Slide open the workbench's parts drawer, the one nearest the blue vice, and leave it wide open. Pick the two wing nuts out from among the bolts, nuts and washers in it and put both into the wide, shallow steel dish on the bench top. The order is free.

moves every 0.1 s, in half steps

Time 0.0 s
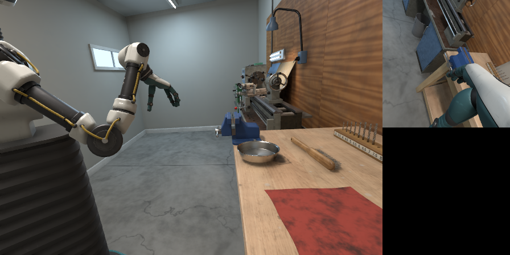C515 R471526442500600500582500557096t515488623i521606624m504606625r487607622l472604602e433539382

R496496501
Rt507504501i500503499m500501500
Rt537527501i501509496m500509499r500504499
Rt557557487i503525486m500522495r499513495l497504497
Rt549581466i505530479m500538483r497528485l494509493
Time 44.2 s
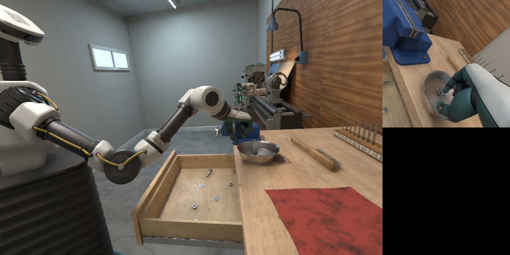C515 R542559409521597510585477548010t515529624i515564625m507543574r490540566l478539559e446558370

R443518519492468484500
R440522522492468484500
R435528526489468483500
R433534531489468483500
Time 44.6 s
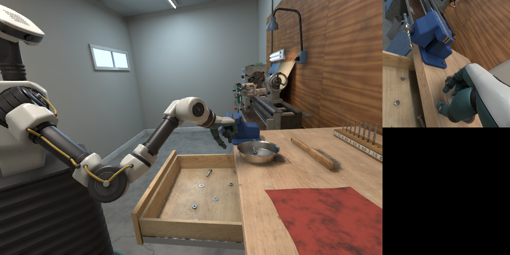C515 R530564414531595509567471568010t515529624i515564625m507543574r490540566l478539559e438566361

R433542538487470483500
R434550541486470484500
R438554546486470484500
R442560551484470485500
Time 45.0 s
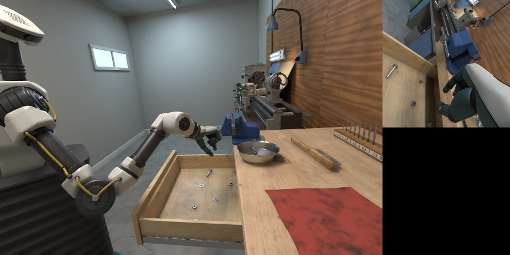C515 R517574422541591507547472584010t515529624i515564625m507543574r490540566l478539559e428575362

R452564554483472483500
R463564556482472481500
R480568561480472482500
R498566563480474480500
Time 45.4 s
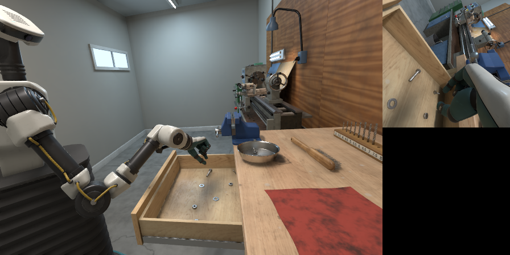C515 R510587432550586505528478594010t515529624i515564625m507543574r490540566l478539559e417583375

R524562566484476478500
R546558562485478478500
R569546554490482478500
R581536547492486479500
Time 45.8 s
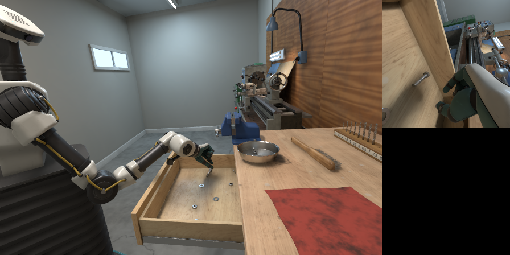C515 R517601446562579505509487599010t515529624i515564625m507543574r490540566l478539559e419581389

R580522537496490482500
R567512526498492484500
R553504517502496489500
R538500510502498493500
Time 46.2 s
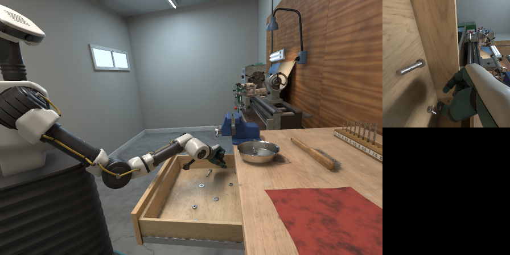C515 R534606453570571507500490599010t515529624i515564625m507543574r490540566l478539559e429573397

R520496503500500496500
hold
hold
hold
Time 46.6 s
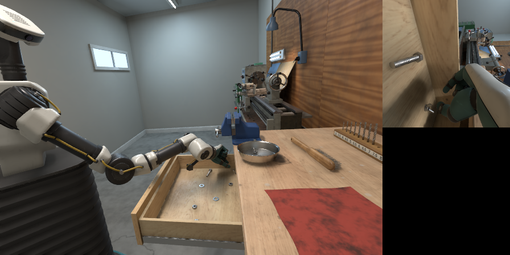C515 R538606454572569508500489599010t515529624i515564625m507543574r490540566l478539559e431571398

R502502493500496500500
R506508487500492500500
R510514488
R514518493
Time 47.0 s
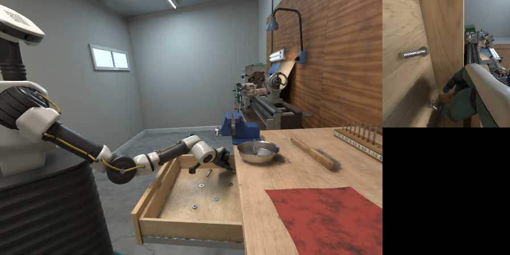C515 R540609452571569510496489599010t515529624i515564625m507543574r490540566l478539559e433570396

R516522496
R516524498
R512518498
R508510497
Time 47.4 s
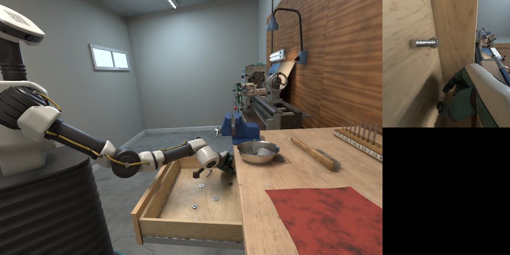C515 R543614451571569510496490599010t515529624i515564625m507543574r490540566l478539559e437565398

R504504499
R500500500
R497498499500498500500
hold
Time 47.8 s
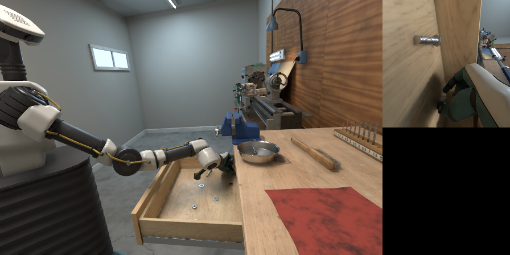C515 R544615451571569510496489599010t515529624i515564625m507543574r490540566l478539559e439564398

hold
Rt500504500i500496500
hold
Ri500496500
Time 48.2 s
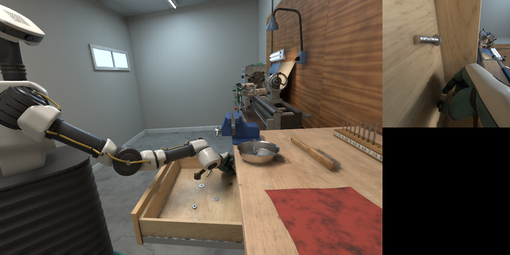C515 R544615451571569511495489599005t515532624i515561625m507543574r490540566l478539559e439564398

Rt500503500i501496500
Ri501496500
Rt499503500i500496500
Rt499503500i500496500
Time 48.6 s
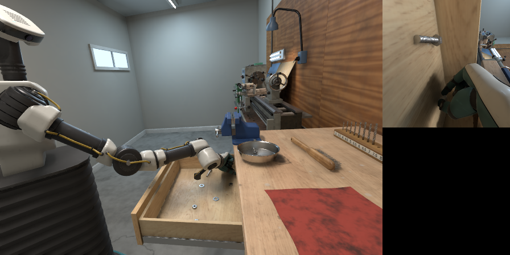C515 R544615451571569511495489599000t515535624i516557625m506543574r490540566l478539559e439564398

Rt500503500i500496500
Rt500503500i500495500
Rt500503501
Rt500504500
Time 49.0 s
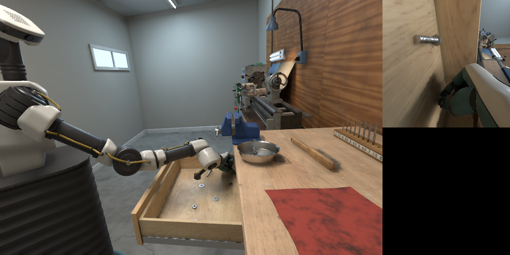C515 R544615451571569511495489599000t515537625i516553626m506543574r490540566l478539559e439564398

Rt501502499i501495498
Rt501506497i502491497m500500497r500500498l501500498
Rt501508497i502491497r500500497
Rt501509497m500500497r500500497l501500497
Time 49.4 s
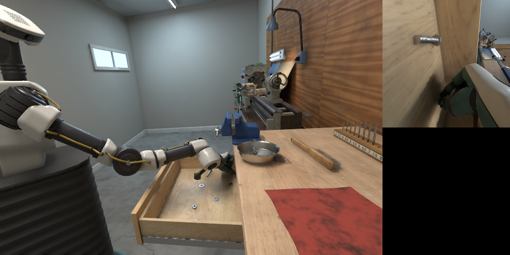C515 R544615451571569511495489599000t515538624i517551626m506543571r490540564l479539557e439564398

R496492501i501492497m500500497r500500497
R494486502m500500497r500500497l501500498
R488476502m500500497r500500497l500500498
R484468502
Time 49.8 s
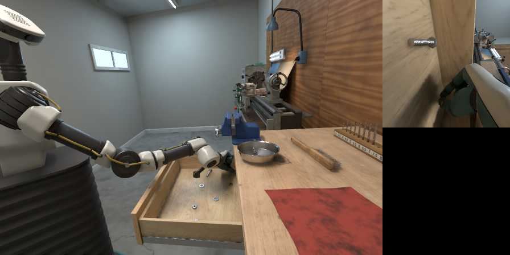C515 R543612451571569511495489599000t515538624i517551625m507543568r490540560l479539555e438565397

R482466502m500500497r500501497l500500498
R482468502
R488478502t502508497m500500497r500501497l500501498
hold
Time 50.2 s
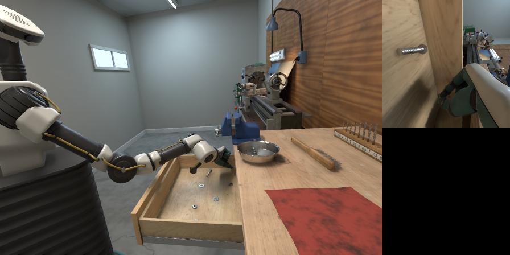C515 R540608452571569511495489599000t515538624i517551625m507544564r490541557l479540552e434569396

hold
Rm500501499r500501499l500501499
hold
hold
R476494498496500500500m500501499r499502499
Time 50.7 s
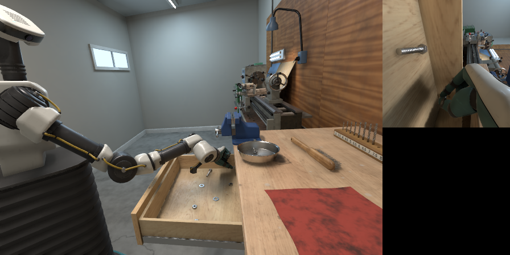C515 R540608452571569511495490599000t515538624i517551625m507545563r490542556l478541551e434569396

R452490496487498500500
R424484492480496503500
R409474485479494506500
R406464475479496512500
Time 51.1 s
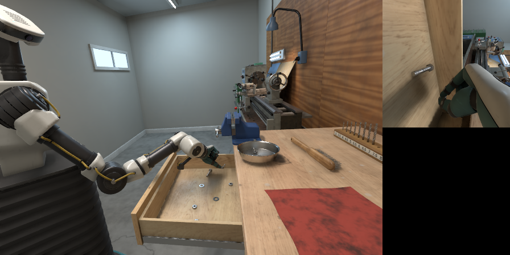C515 R524604449569573504492503600000t515538624i517551625m506545562r490543556l478541551e424577394

R412452469480498516500
R426436461486502520500
R443428455492504524500
R468416448496506525500
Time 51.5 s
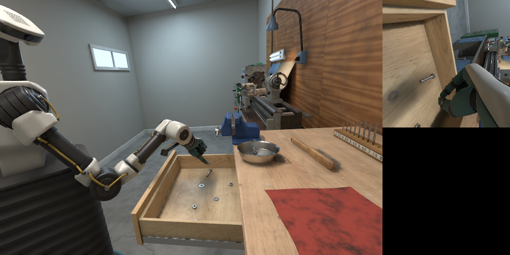C515 R510593442559581497492510599000t515538624i517551625m507545562r490543556l478541551e420580390

R491412446500508523500
R511408443501510521500
R526408443502510518500
R539414445504512516500
